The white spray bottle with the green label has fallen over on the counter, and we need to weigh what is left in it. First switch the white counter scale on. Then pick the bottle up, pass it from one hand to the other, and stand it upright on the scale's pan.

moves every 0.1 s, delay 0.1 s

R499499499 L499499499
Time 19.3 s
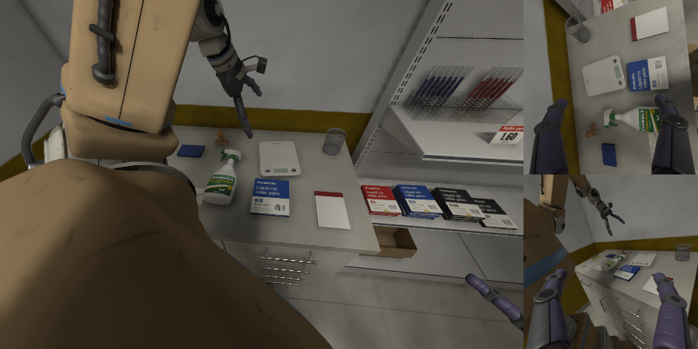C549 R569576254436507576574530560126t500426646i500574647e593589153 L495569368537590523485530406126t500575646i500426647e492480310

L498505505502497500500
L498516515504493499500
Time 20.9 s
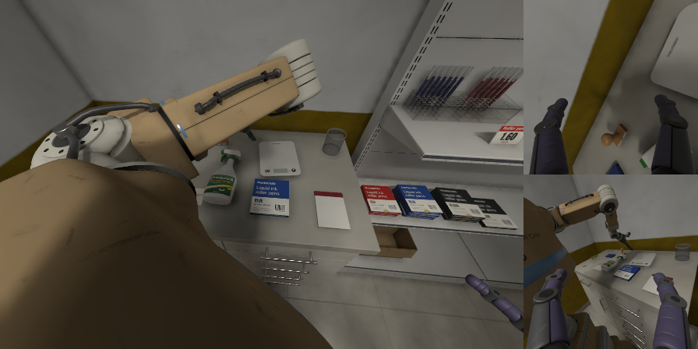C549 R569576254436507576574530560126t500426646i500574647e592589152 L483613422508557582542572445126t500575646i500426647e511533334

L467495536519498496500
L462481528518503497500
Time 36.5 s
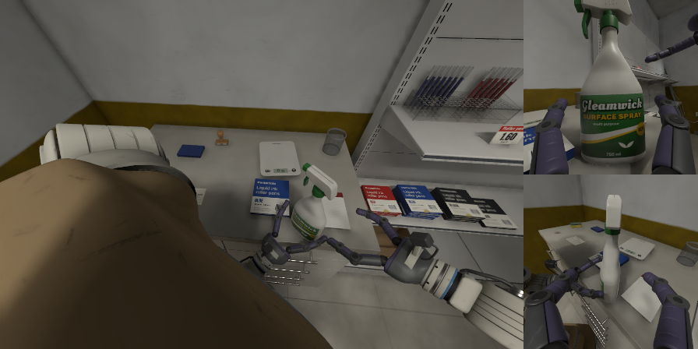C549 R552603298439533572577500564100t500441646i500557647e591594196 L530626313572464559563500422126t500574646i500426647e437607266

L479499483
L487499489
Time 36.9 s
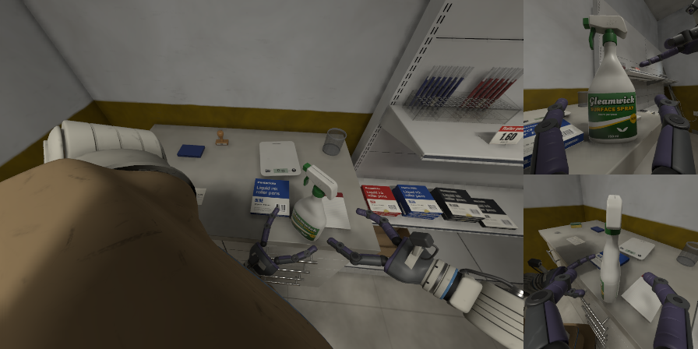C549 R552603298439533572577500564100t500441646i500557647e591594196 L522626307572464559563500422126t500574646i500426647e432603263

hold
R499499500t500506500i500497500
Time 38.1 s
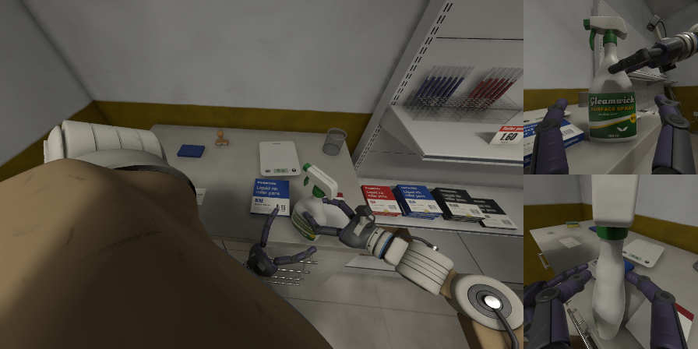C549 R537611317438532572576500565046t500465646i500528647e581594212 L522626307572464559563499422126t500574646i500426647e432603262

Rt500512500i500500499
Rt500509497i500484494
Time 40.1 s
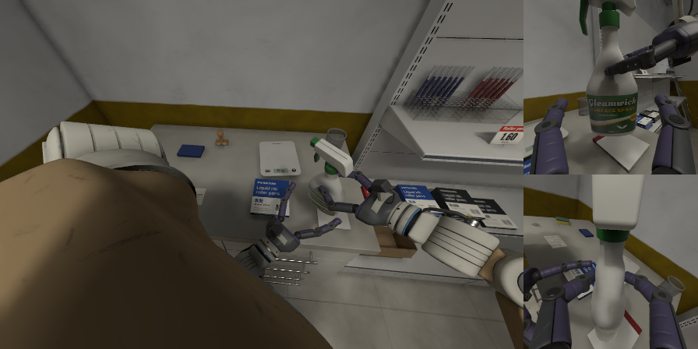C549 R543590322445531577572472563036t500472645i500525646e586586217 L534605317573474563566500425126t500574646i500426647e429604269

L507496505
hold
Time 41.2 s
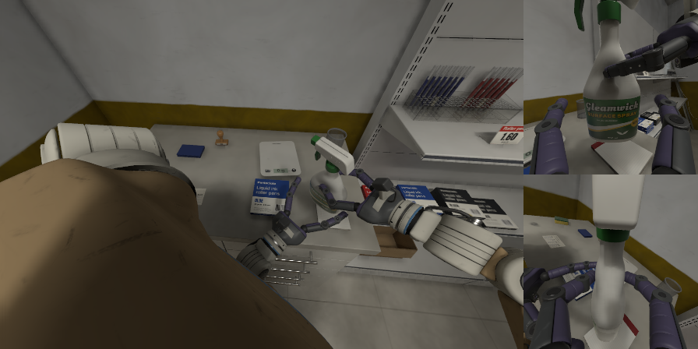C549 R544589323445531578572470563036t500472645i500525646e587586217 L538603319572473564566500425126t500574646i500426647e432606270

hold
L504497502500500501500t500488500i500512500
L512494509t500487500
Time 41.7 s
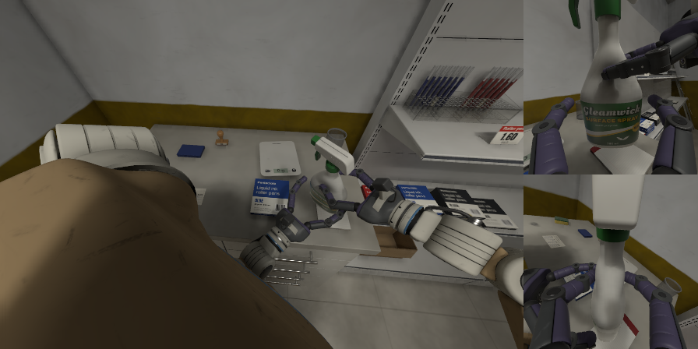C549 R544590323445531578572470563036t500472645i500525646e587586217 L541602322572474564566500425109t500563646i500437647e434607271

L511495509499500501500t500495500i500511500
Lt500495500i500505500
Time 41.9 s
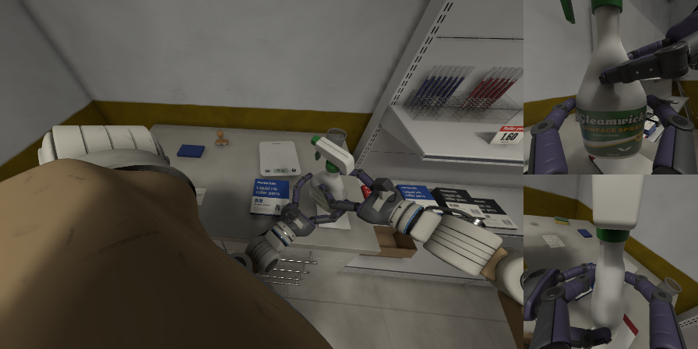C549 R544590323445531578572470563036t500472645i500525646e586586217 L544601325573475564566501425100t500559646i500442646e437608273

Lt500499501i500510501
Lt500484502i500531499
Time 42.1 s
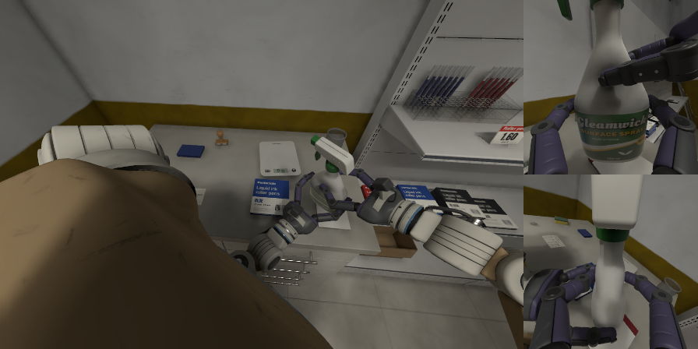C549 R544589323445531578572470563036t500472645i500525646e586586217 L545601325573475564566500425098t500558646i500444646e438609273

Lt500469500i500551492
Lt500463498i500554488
Lt500461497i500557485
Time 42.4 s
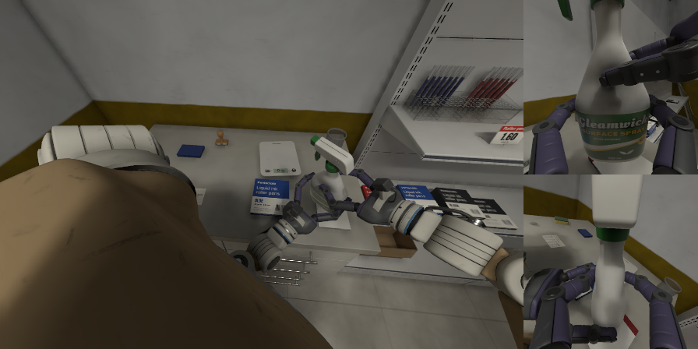C549 R544590323445531578572470563036t500472645i500525646e587586217 L545601325573476564566500425094t500558647i500447647e438608273

Lt500459495
hold
R499498498t500517495i500473490 L500498499
R500498498t500501500i500499500
R501498497t500498500i500502500
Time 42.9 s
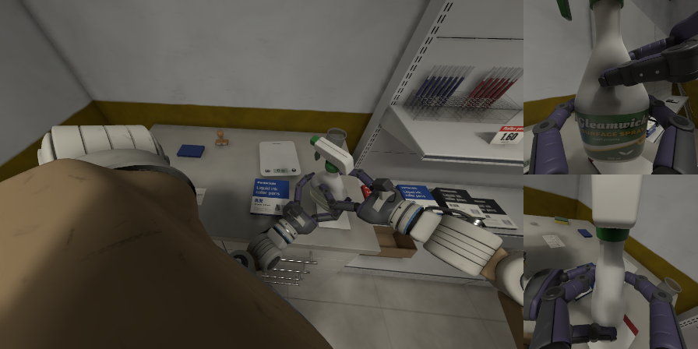C549 R544590323445531578572470563037t500472646i500525647e587586217 L545601325573476564566500425094t500557646i500447647e438608273

R502497496t500496500i500504500
R504498492t500490500i500512500
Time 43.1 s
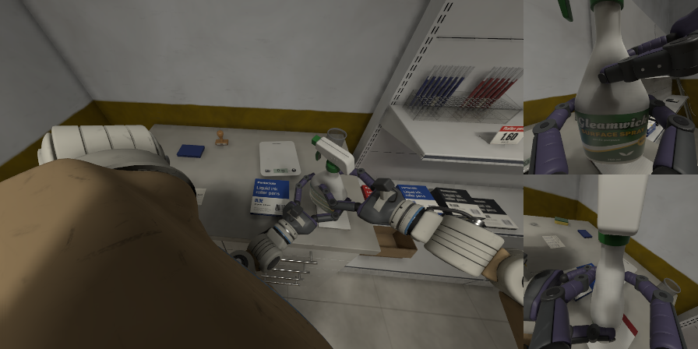C549 R544589322445530578572470563040t500470646i500527647e587586217 L545602325573476564566500425094t500557646i500447647e438608273

R508496487t500478500i500523500
R512493481t500473500i500531500 L498496504
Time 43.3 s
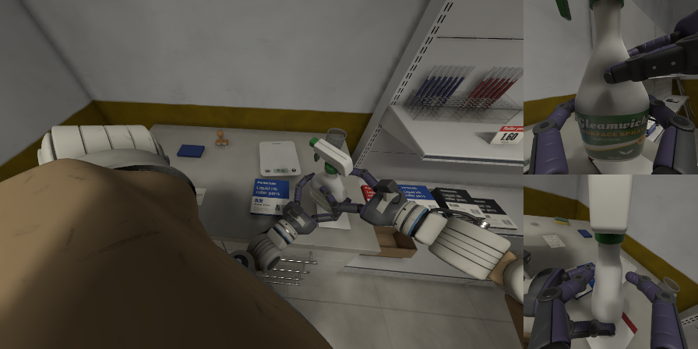C549 R545589321445530578572470563053t500463646i500533647e587586216 L545602325573476564566500425094t500557646i500447647e438608273

R515491476t500480500 L495497513499498501500
R518489472i500513499 L492498523498497502500
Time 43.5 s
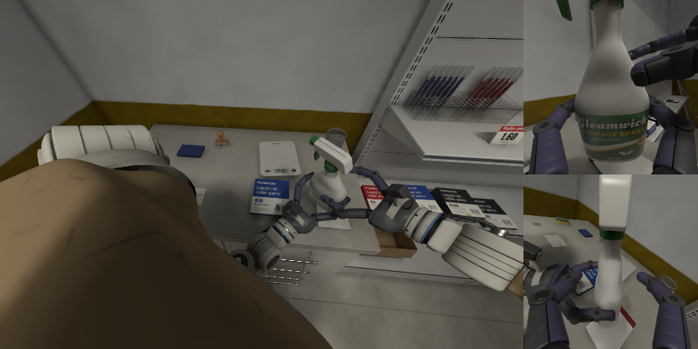C549 R548587317445530578572470562092t500445646i500553648e589587213 L544601327573476564566500425094t500557646i500447647e438609274

R519488470 L489498530498496502500
R519488470 L487498537497495502500
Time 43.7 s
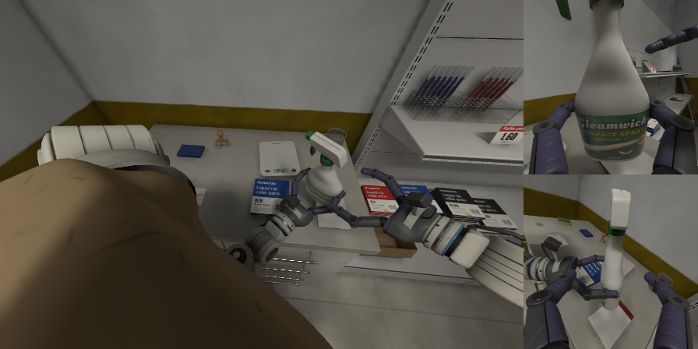C549 R552585311445530578572470562104t500440646i500560647e592587209 L542602333572478566568500427094t500557646i500447647e437609275

R518488472 L485499543496494503500
R517489475 L483500548496493503500
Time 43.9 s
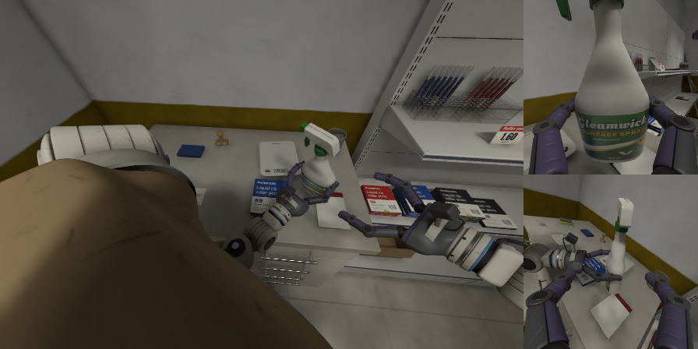C549 R556583305445530578572470562105t500439646i500560647e595586204 L540602341569481570571500429094t500557646i500447647e437609278

R514491478500499500500 L483499548497493503500e501501524
R509494484 L483499547496493503500e501501525
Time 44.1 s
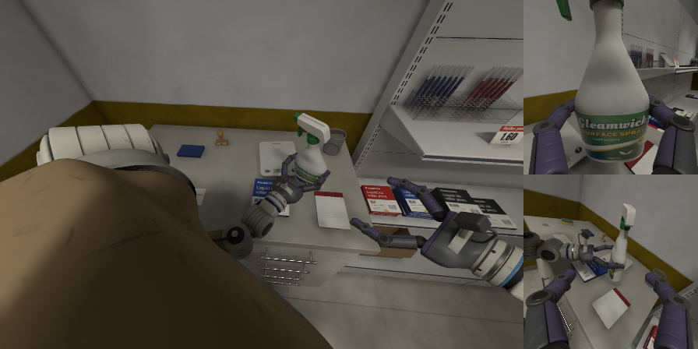C549 R560581300445530578572470562105t500439646i500560647e598586200 L536603352566485573574499433094t500557646i500447647e437609282

R504496492 L483499548496493503500
L483500548496493503500
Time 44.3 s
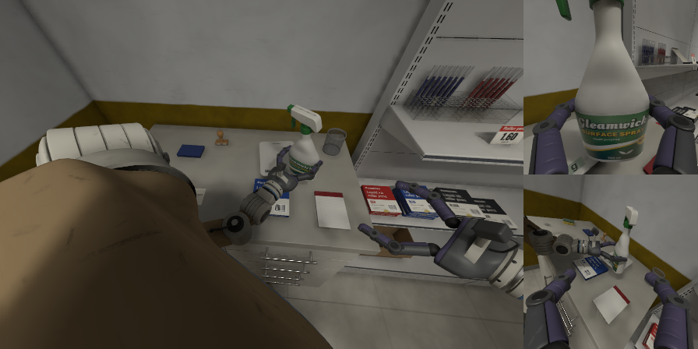C549 R561580297445530578572470563105t500439646i500560647e600585197 L532603362563489577577499437094t500557646i500447647e436609287

L483499548496493503500
L483499548496493503500
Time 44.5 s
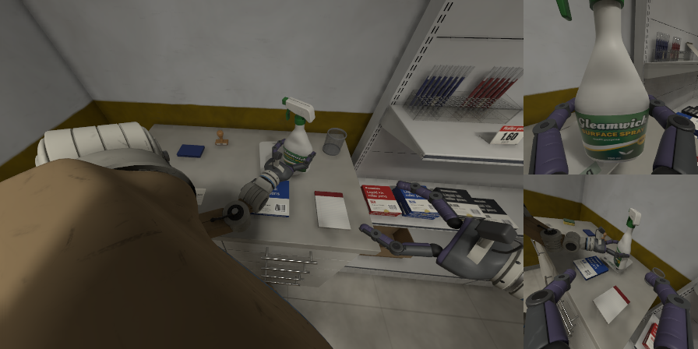C549 R561579297445531578572470563105t500439646i500560647e600585197 L529604373559492580580499440094t500557646i500447647e437609292

L484499546496493503500
L484499544496494503500
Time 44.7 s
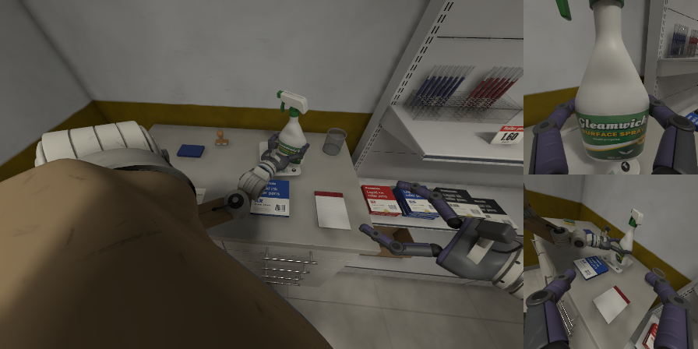C549 R561579297445531578572470563105t500439646i500560647e600585197 L525605383555496583583499444094t500557646i500447647e437608297

R500499498 L486500540497494503500
L487502535497495503500e505495522
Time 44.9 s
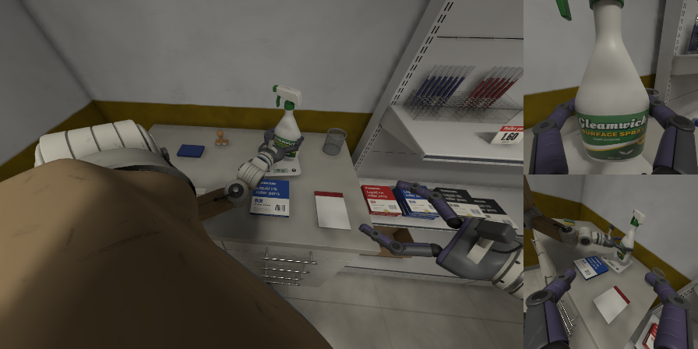C549 R561579297445531578572470563105t500439646i500560647e600585197 L522605393552500585585499448094t500557646i500447647e438608302

L489506528498496502500e505495519
L492511520498497502500
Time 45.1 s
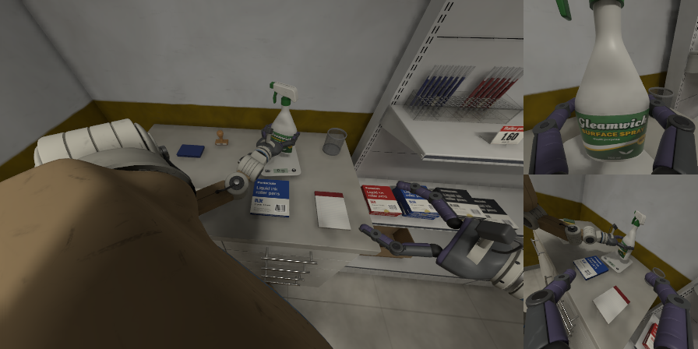C549 R561580297445531578572470563105t500439646i500560647e600585197 L520607400549502587587500451094t500557646i500447647e439607306

L497515509
L499513501
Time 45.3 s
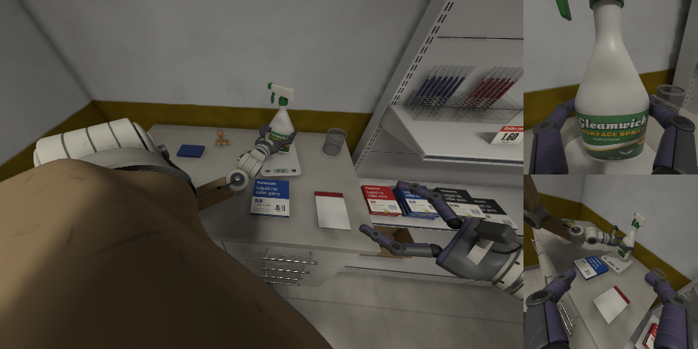C549 R561580297445531578572470563105t500439646i500560647e600585196 L518610404547504588588500453094t500557646i500447647e439606309

hold
hold
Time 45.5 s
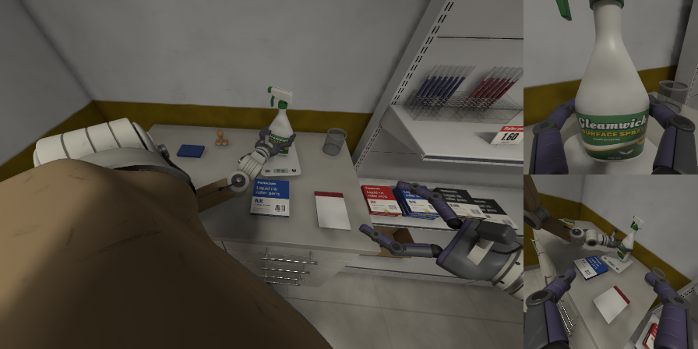C549 R561580297445531578572470563105t500439646i500560647e600585196 L518613404547504588588500453094t500557646i500447647e440606308

hold
L500497498
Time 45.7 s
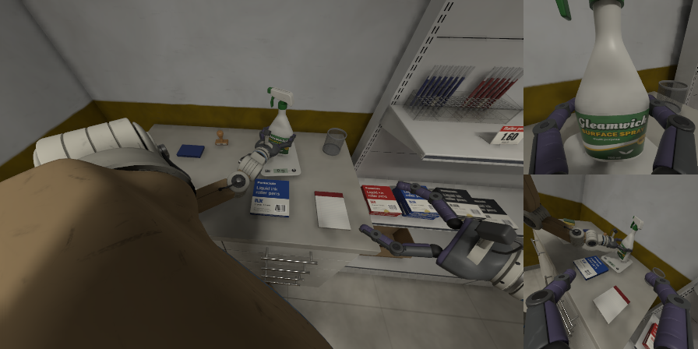C549 R561580297445531578572470563105t500439646i500560647e600585196 L518613404547504588588500453094t500557646i500447647e440606308

L500501498
L499508498500499500500
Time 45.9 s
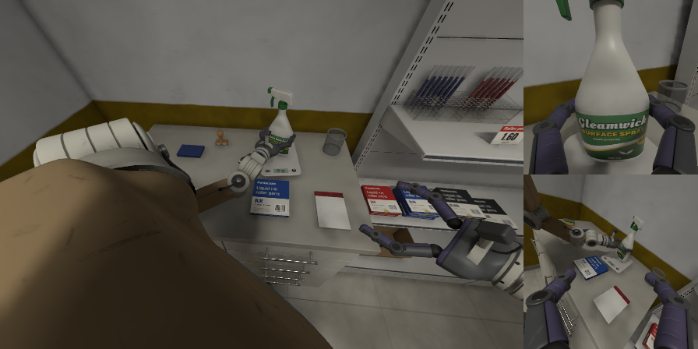C549 R561580297445531578572470563105t500439646i500560647e600585196 L518613404547504588588500453094t500557646i500447647e440606308

L498511499
L499509499
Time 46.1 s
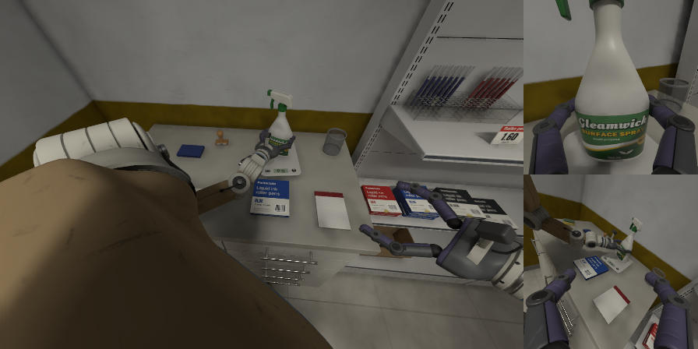C549 R561580297445531578572470563105t500439646i500560647e600585197 L518616404547504588588500453094t500557646i500447647e441607308

L499504498500500501500
hold
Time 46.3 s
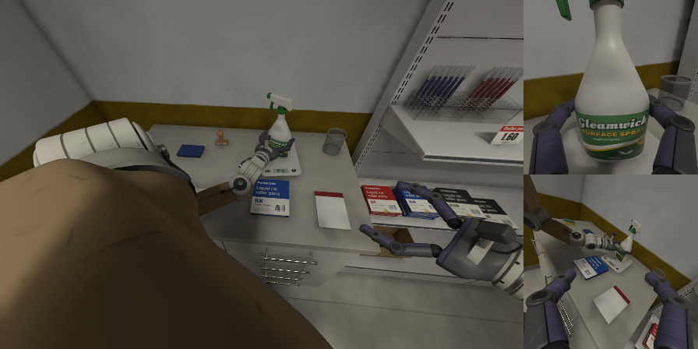C549 R561580297445531578572470563105t500439646i500560647e600585196 L518618404547504588588500453094t500557646i500447647e442607307

L499499498
hold
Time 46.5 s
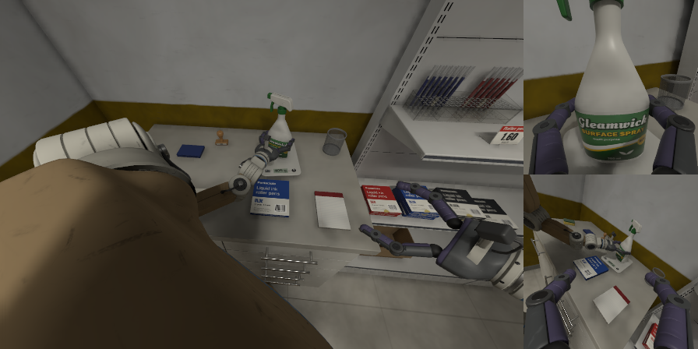C549 R561580297445531578572470563105t500439646i500560647e600585197 L518618404546504588588501453094t500557646i500447647e442607307

hold
Lt500480501i500531498
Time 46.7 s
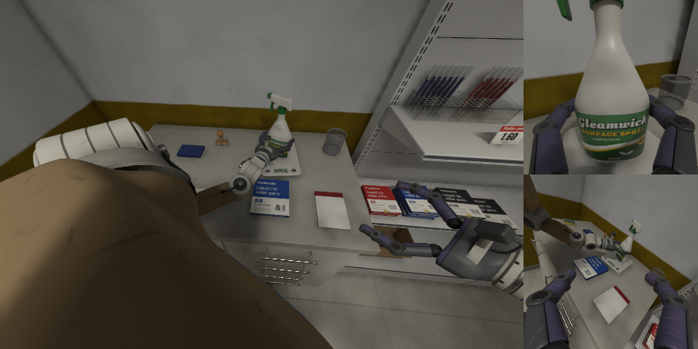C549 R561580297445531578572470563105t500439646i500560647e600585197 L518618404547505588588501453094t500557646i500447647e442607308

Lt500499500i500500501
Lt500502500i500498500
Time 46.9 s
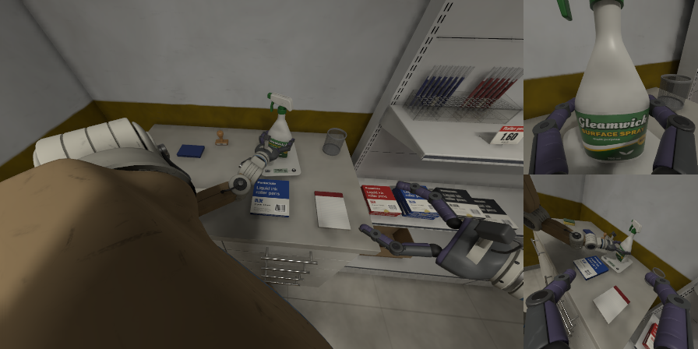C549 R561580297445531578572470563105t500439646i500560647e600585197 L518618404546505588588501453095t500558646i500446647e442607308

L500499498t500504500i500496500
Lt500509500i500491500
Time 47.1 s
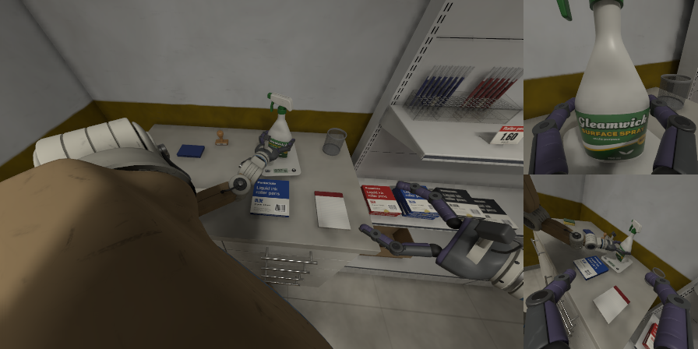C549 R561580297445530578572470563105t500439646i500560647e600585197 L518619404546505588589501453099t500560646i500444647e442607308

Lt500517499i500479499
Lt500512499i500484499
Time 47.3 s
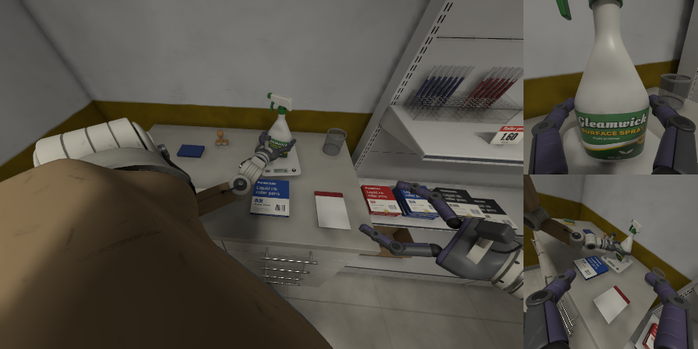C549 R561580297445531578572470563105t500439646i500560647e600585197 L518619404546505588588501453112t500566646i500438647e442607308

Li500493499
Lt500499500
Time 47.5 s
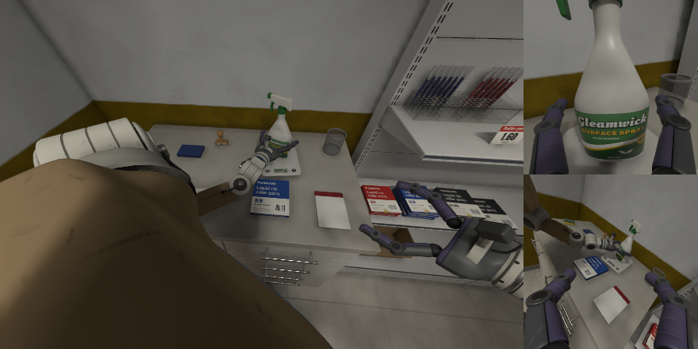C549 R561580297445531578572470563105t500439646i500560647e600585197 L518619404546505588588501453126t500576645i500425646e442607308

hold
hold
L499498498
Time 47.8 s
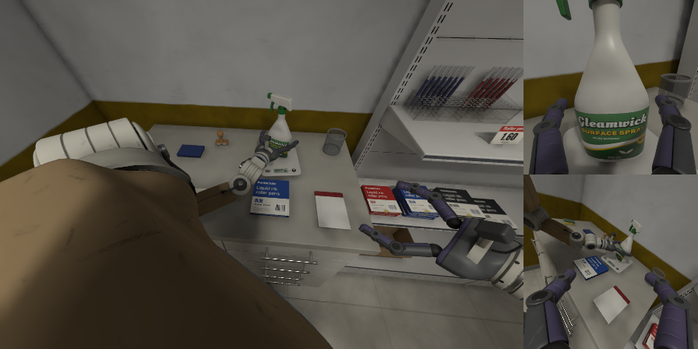C549 R561580297445531578572470563105t500439646i500560647e600585197 L518619404547505588588501453126t500575645i500426646e442607308

L499498497
L498498496
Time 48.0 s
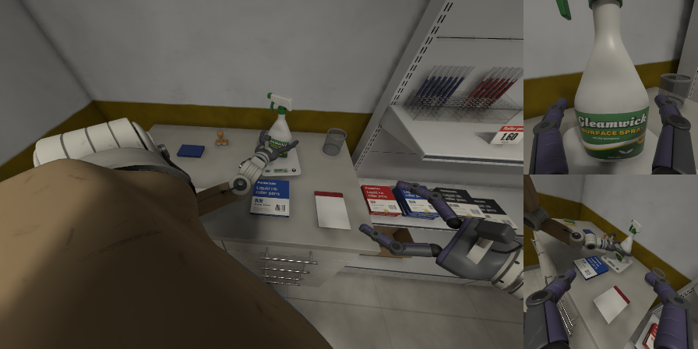C549 R561580297445531578572470563105t500439646i500560647e600585197 L518619404547505588588501453126t500575645i500426646e442607307

L496497492
L492496486
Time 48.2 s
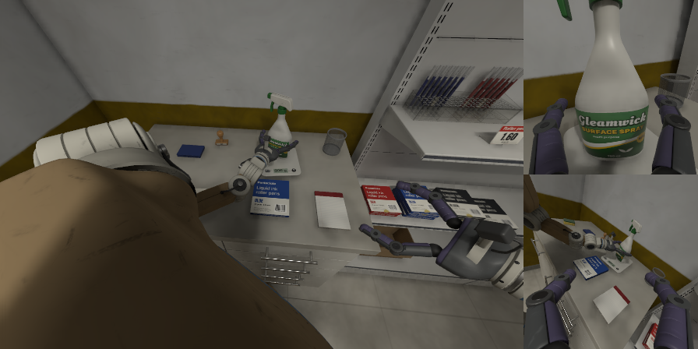C549 R561580297445531578572470563105t500439646i500560647e600585197 L518619404547505588588501453126t500575645i500426646e441607307

L489495478
L486493472
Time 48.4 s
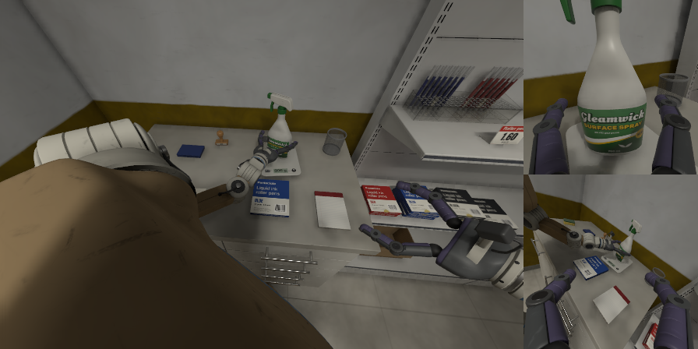C549 R561580297445531578572470563105t500439646i500560647e600585197 L516618401547505588588501453126t500575646i500426646e439607305

L484490469e479497482
L483486467e477496481
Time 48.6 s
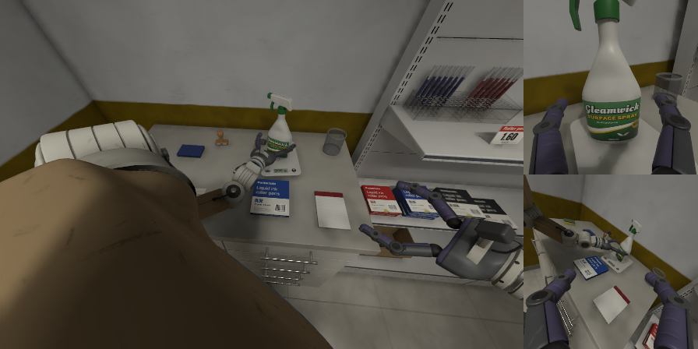C549 R561580297445530577572470563105t500439646i500560647e600585197 L513617395547505588588501453126t500575646i500426646e435607301

L483483467e478495479
L484483470e481495479
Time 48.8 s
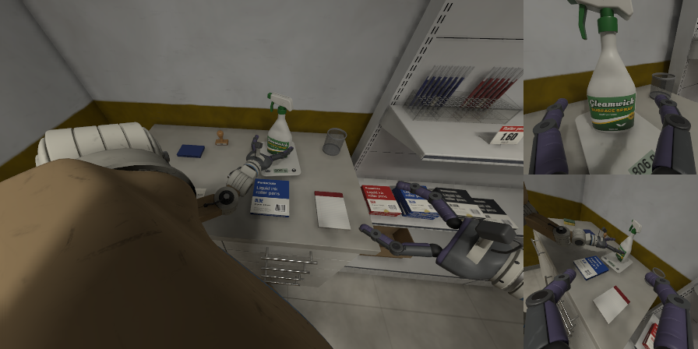C549 R562580297445530577572470563105t500439646i500560647e600585197 L510615389547505588588501453126t500575646i500426646e430606297

L486483473e484494482
L488485477
